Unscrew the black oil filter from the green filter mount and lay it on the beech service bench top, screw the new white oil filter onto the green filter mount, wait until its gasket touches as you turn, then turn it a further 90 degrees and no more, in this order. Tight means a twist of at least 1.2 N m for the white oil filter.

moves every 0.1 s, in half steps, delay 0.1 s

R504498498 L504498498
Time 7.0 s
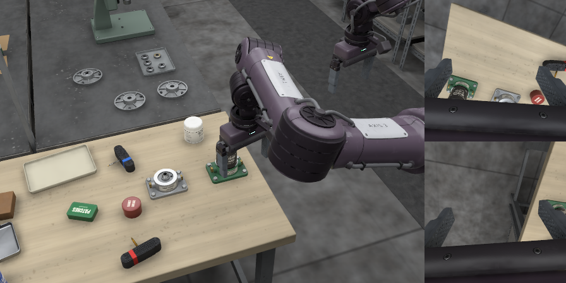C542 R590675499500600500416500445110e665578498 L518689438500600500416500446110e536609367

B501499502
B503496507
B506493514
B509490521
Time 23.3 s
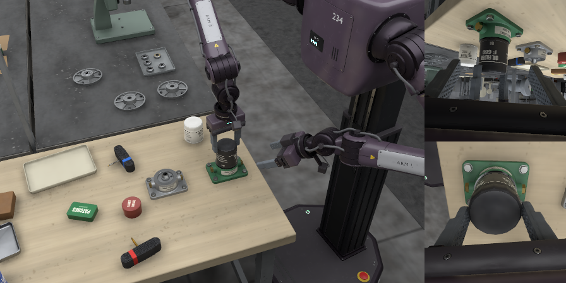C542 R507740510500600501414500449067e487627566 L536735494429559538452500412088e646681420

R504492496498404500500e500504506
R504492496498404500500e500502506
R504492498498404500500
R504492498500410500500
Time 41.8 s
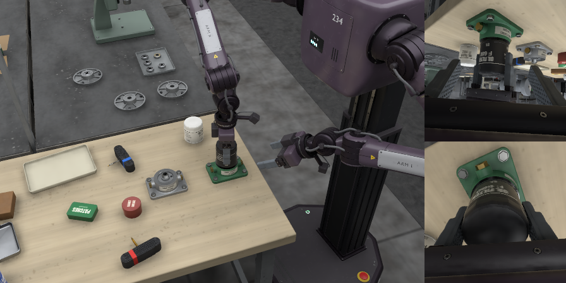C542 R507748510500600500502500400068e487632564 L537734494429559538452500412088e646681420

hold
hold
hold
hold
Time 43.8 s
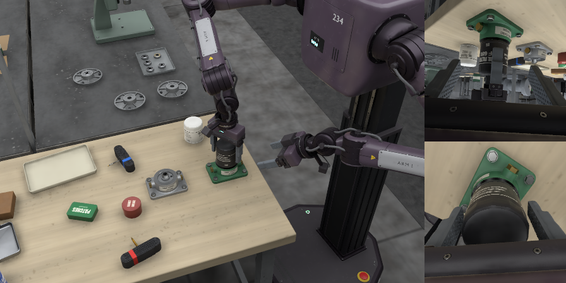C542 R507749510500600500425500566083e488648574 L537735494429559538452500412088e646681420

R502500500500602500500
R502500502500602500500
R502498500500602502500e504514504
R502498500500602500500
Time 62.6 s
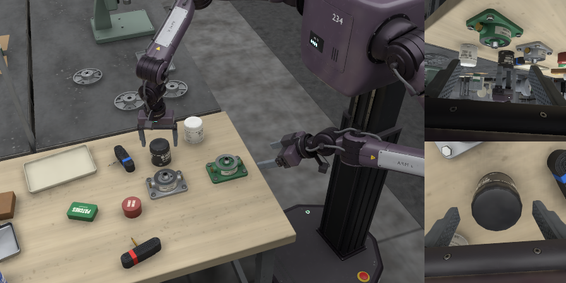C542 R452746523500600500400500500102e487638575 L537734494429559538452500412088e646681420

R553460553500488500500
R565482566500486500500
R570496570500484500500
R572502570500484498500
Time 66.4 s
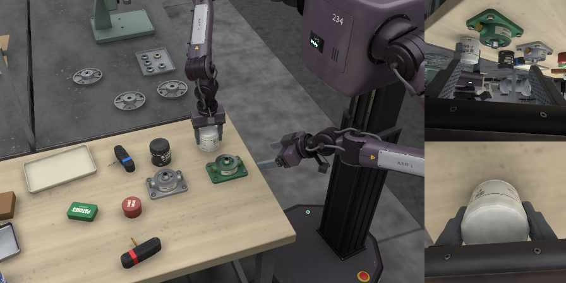C542 R492760541500600500403500476067e494643598 L537734494429559538452500412088e646682420

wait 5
R502466500
R502432500500496500500
R504406498500478500500
R508398492500458500500
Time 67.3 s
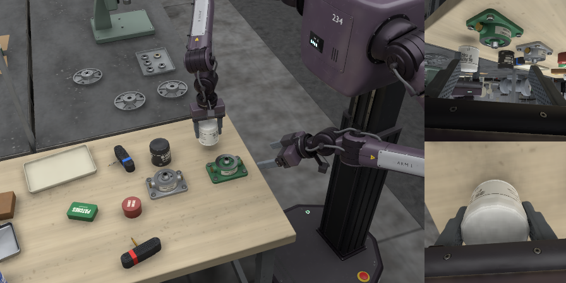C542 R492751541500600500404500473067e495639601 L536735494429559538452500412088e646682420

R523424461500450500500
R538458425502450500500e466482429
R544480405502450500500e456490399
R546494399500450500500e463496389
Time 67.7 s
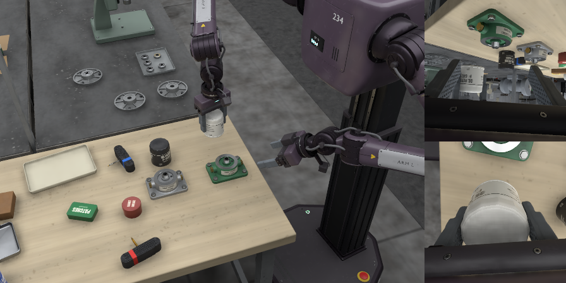C542 R498736530500600500421500439067e493633597 L537734494429559538452499412088e646682420

R548506405500450500500
R544516419498454500500
R527532453498472500500
R510542484498490500500
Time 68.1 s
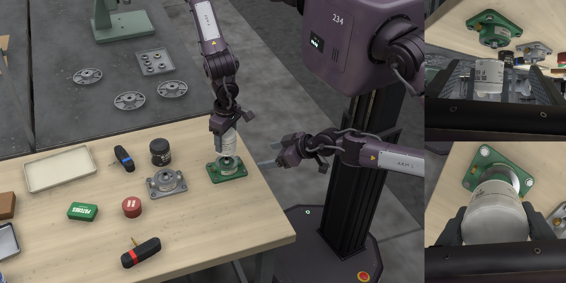C542 R507739510500600500447500415067e487634573 L537734493429559538452500412088e646681420

R500528500
hold
hold
hold
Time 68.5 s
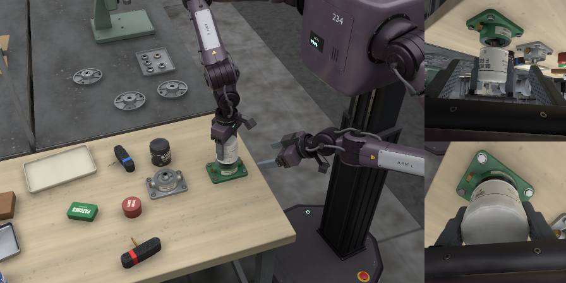C542 R507745510500600500448500414067e487637570 L537734494429559538452500412088e646681420

R502502502
R502508502502500500500
R502512502
R500510500
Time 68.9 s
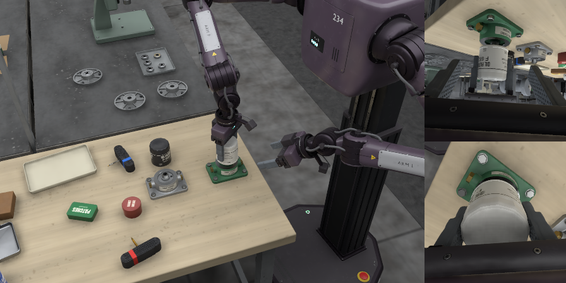C542 R508746510500600501448501414067e487638569 L537734494429559538452500412088e646681420

R500510500
R502508502
R504504502
hold
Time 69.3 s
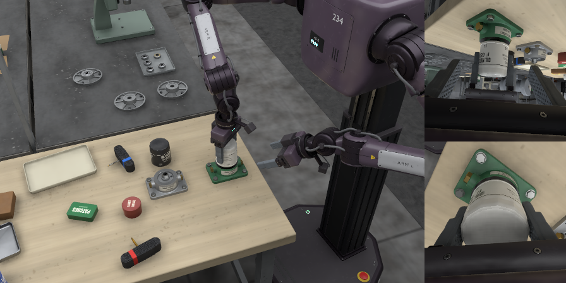C542 R507748510499600501448500414068e487639568 L537734494429559538452500412088e646681420

hold
R504504500500544500500
R504504500498590500500
R504504500498606500500
R504504500498606500500
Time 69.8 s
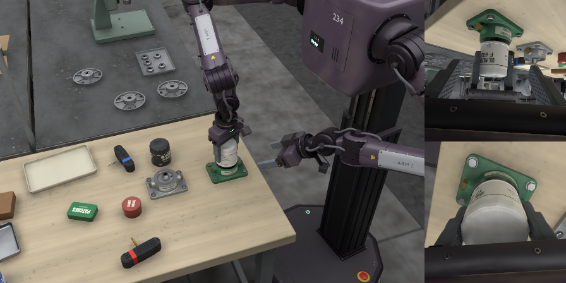C542 R507748510500600501423500436067e487642570 L537735494429559538452500412088e646681420

R504504500498606500500e504520512
R504504500498606502500
R504504500498606502500
R504504500500606502500
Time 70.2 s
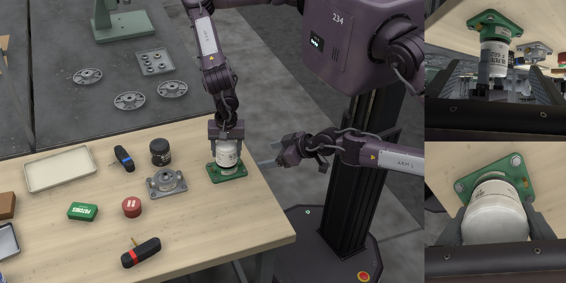C542 R507748510500600501401500512067e488646572 L537734494429559538452500412088e646681420

R504504500500606502500
R502504500500606502500
R502504500500606502500
R502504500500606502500e506518502
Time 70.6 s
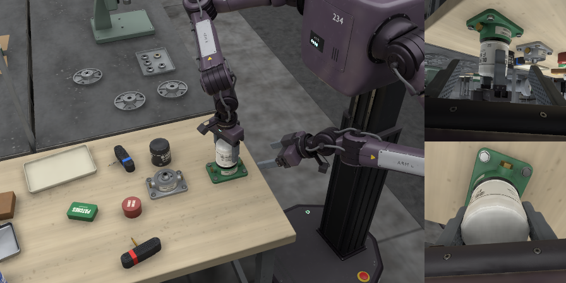C542 R507748510501600500440500580067e489652575 L537734494429559538452500412088e646681420

R502504500500606502500
R502504502502608502500e500502494
R502504502502606502500
R502504502502606502500e500504496
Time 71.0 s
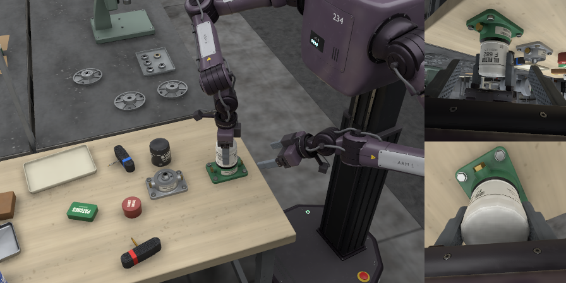C542 R507748510501600500517500599067e490654576 L537734494429559538452500412088e646681420

R502504502502606502500e496494490
R502504502502606502500
R502504502502606502500e502510496
R504504502502606500500e498498490
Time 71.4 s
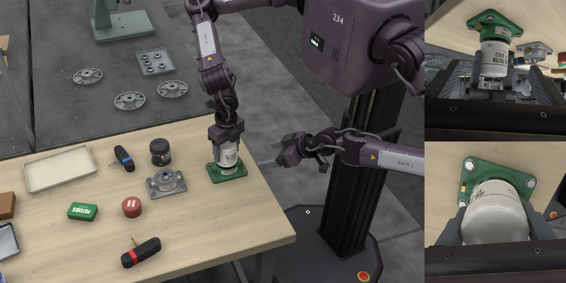C542 R507748509500600499583500556067e490654577 L537734494429559538452500412088e646681420

R504504502502606500500
R504504502502606500500e500504494
R504504502502606500500e498498492
R504504502502606500500
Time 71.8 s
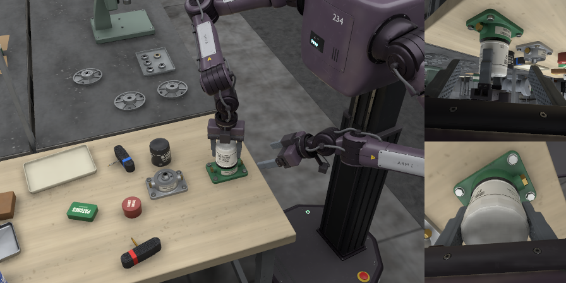C542 R507748509500600499598500479067e490654577 L537734494429559538452500412088e646681420

R504504502502606500500
R504504502502598500500
R504504502502560498500e502508498
R504504502502522498500
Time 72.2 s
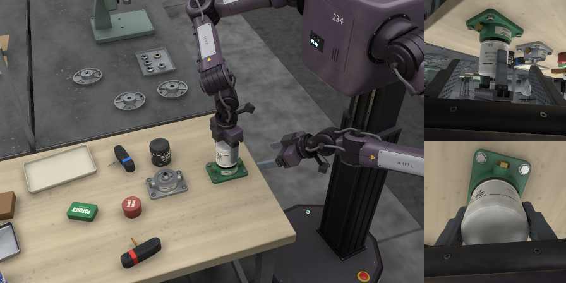C542 R507748510499600500554500416067e491657577 L537734494429559538452500412088e646681420

hold
hold
R504500502
R504498502502500498515
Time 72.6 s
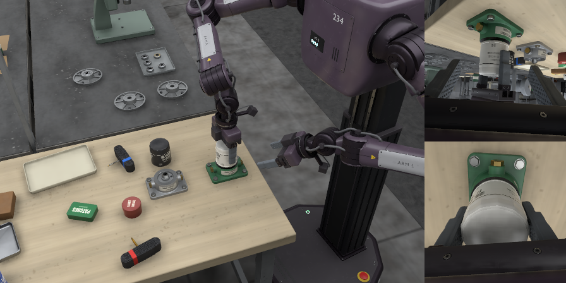C542 R507748510499600500546500411067e491657577 L537734494429559538452500412088e646681420

hold
hold
hold
hold
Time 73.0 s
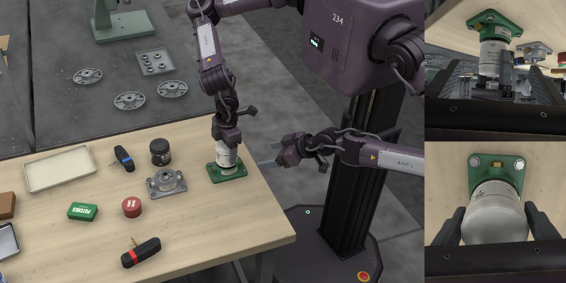C542 R507748510500600500546500411081e491657577 L537734494429559538452500412088e646681420

R502500502500500500500
R502500502500492500500
R502500502500454500500
R500498500500414500500
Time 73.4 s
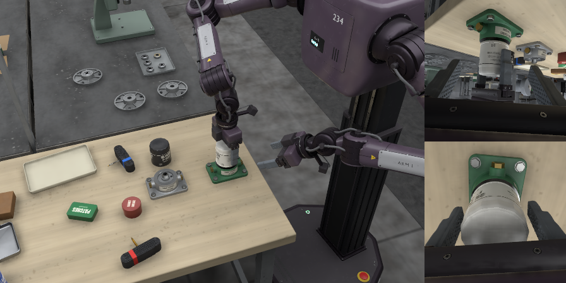C542 R507748510500600501552501415082e491657577 L537734494429559538452500412088e646681420

R500498500500396500500e492480492
R502498502500394500500
R502498502500394500500
R502500500500394500500e494482490
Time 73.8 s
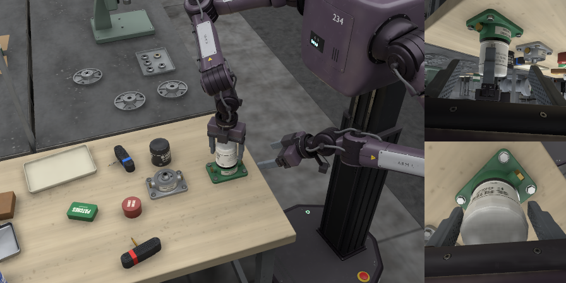C542 R507748510500600500597500477082e490653576 L537734494429559538452500412088e646681420

R502500500500394500500
R502498502500394500500
R502498502500394500500e494478490
R502498502500392500500
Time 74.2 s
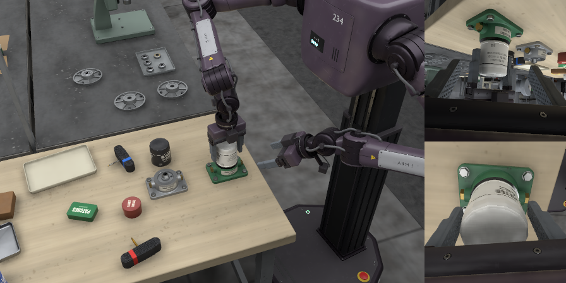C542 R507748510500600500584500555082e489649574 L537734494429559538452500412088e646681420

R502498500500392500500e494474484
R500500500500394500500
R500500500500394500500
R502498502500394500500
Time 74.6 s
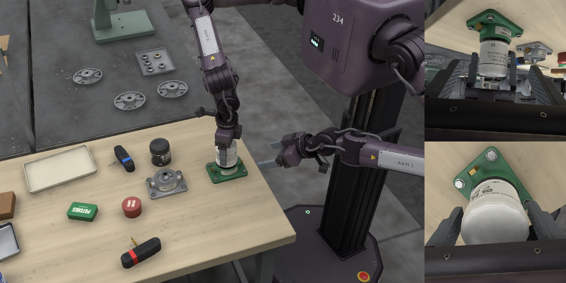C542 R507749510500600500516500599082e488644571 L537734494429559538452500412088e646681420

R502498502500394500500e496472482
R502498500500394500500
R502498500500394500500
R502498502500394500500
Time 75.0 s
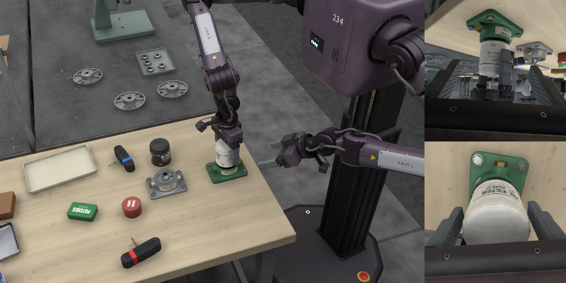C542 R507748510500600500438499579082e487638568 L537734494429559538452500412088e646682420

R502500502500394500500e500484488
R500500502500394500500e500492494
R500498502500394500500e500502500 Le498504498
R502498502500394498500e500502500 Le498500498
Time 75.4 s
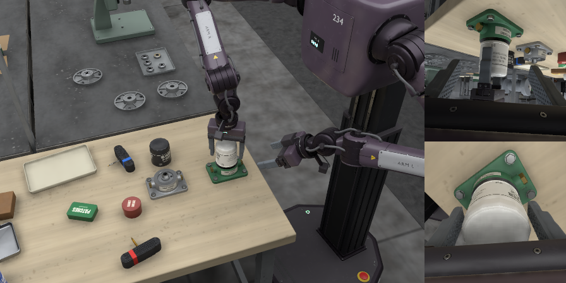C542 R507749510499600500400499508082e487635565 L537735494429559538452500412088e646682420

R502498502500394500500e500500498 Le498498502
R502500502500394500500e500498498
R502500500500394500500e500502500
R500500500500394500500e500500498
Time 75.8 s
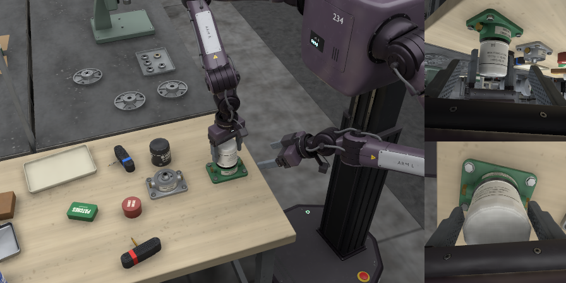C542 R507748510500600500426500433082e487635565 L537734494429559538452500412088e646681420

R502498502500394500500
R502498502500402500500
R502498500500440500500
R500498500500480500500
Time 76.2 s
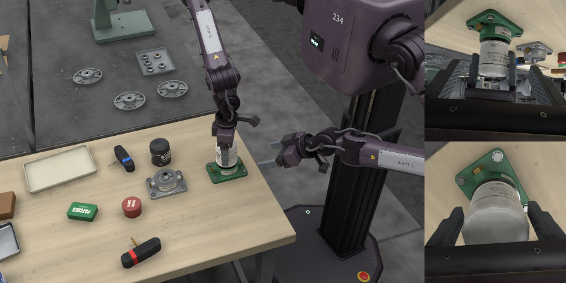C542 R507748510500600500491500400082e487632564 L537734494429559538452500412088e646681420

hold
R502500504500500500460
R502500502500500500460
R502500502500500500460
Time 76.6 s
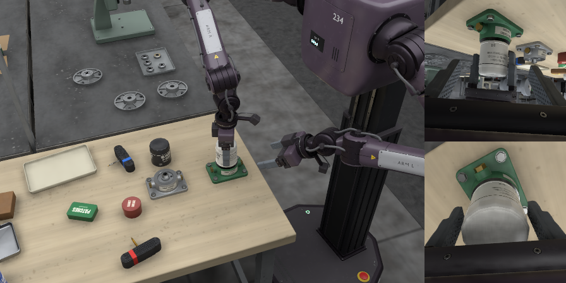C542 R507748510500600500496500400082e487632563 L537734494429559538452500412088e646681420

hold
hold
R502498502500502500460
R502498502500502500490
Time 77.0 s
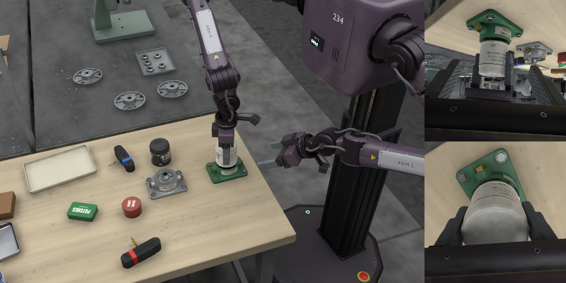C542 R507748510500600500495500400067e487632563 L537734494429559538452500412088e646681420

R502498502500500500490
R502498502500500500490
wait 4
R502498502500542500500
R502498502500586500500
R502498502500600500500
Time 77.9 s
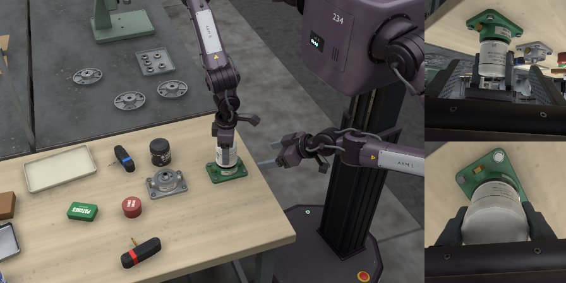C542 R507748510500600500482500402067e487633564 L537735494429559538452500412088e646681420

R502498502500600500500
R502498502500600500500
R502498502500602500500
R502498502500602500500
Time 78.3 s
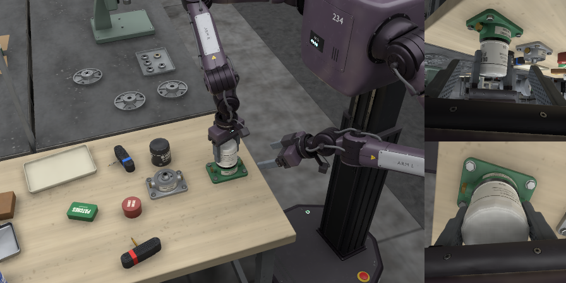C542 R507749509500600500418500443067e487639568 L537734494429559538452500412088e646681420

R502498504500600500500
R504498504500600500500e504518504
R504498504500600500500
R504498504500600500500
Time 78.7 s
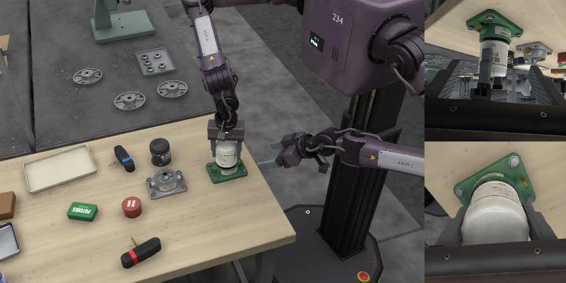C542 R507749509500600500402500517067e488644571 L537735494429559538452500412088e646681420

R504498504500600500500
R504498502500600500500
R506498502500602502500
R506498502500602500500e504514502
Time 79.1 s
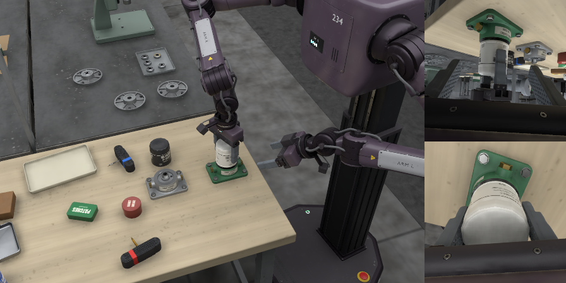C542 R507749509500600500442500581067e489649574 L537734494429559538452500412088e646681420

R506498502500600500500
R506498502502600500500
R506498502502600500500
R506498500502600500500e502510498
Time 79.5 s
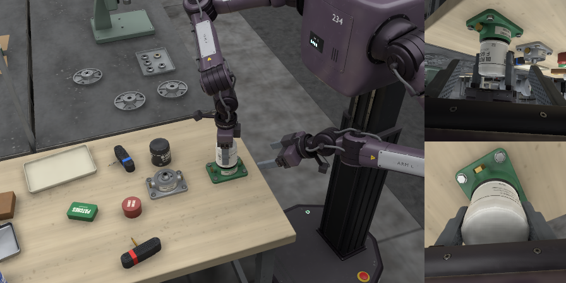C542 R507749510500600500517500599067e490653576 L537735494429559538452500412088e646681420

R506498500502600500500e498498492
R506498500502600500500
R506498500502600500500e498498494
R504498500500600500500e498494490
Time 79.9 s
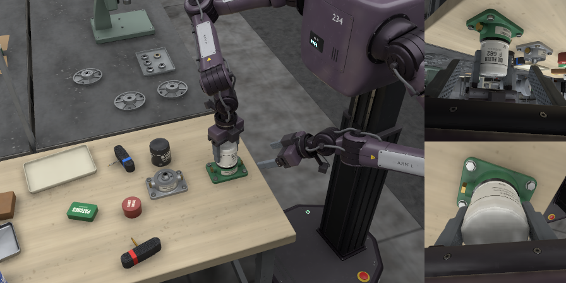C542 R507749510500600500581500559067e490654577 L537735494429559538452500412088e646681420

R504498500502600500500
R504498500500602500500e500502494
R504498500500602500500e498494488
R504498500500600500500
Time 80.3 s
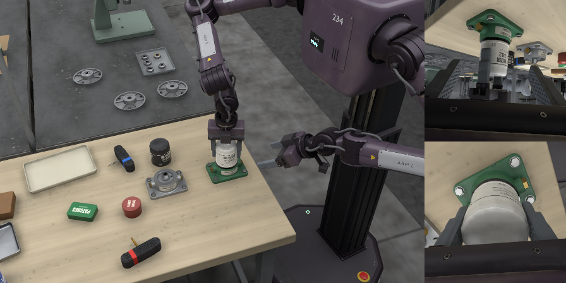C542 R507749510500600500599500485067e490654577 L537735494429559538452500412088e646682420

R502498500500600500500
R502498500500600500500e506518500
R502498500500594500500
R502498500500558500500
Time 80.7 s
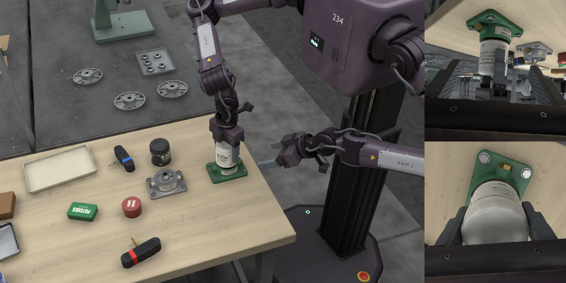C542 R507749510500600500560500420067e491657577 L537734494429559538452500412088e646681420

R502498500500520500500
hold
hold
R502498500500498500515
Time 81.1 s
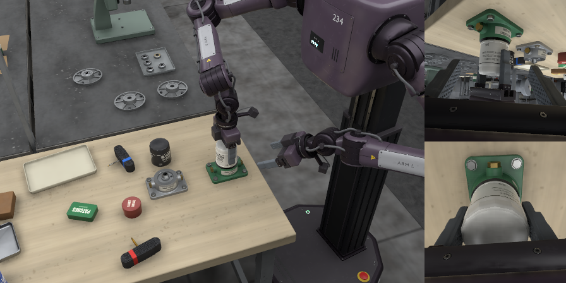C542 R507749510500600500537500407067e492658578 L537734494429559538452500412088e646682420

hold
hold
hold
hold
hold
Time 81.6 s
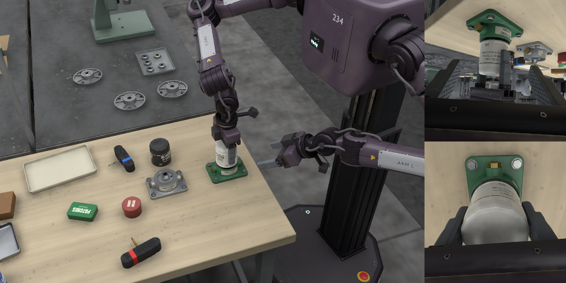C542 R507749510500600500538500407071e492658578 L537734494429559538452500412088e646682420

hold
hold
R500500502500494500500
R500500502500458500500
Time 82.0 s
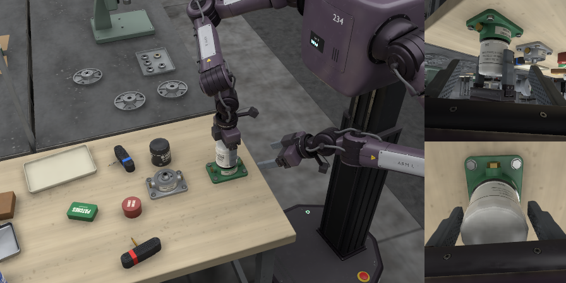C542 R507749510500600500538500408082e492658578 L537734494429559538452500412088e646682420

R502498502500418500500e494484490
R502498502500400500500
R502500502500398500500
R502500500500398500500e492478488
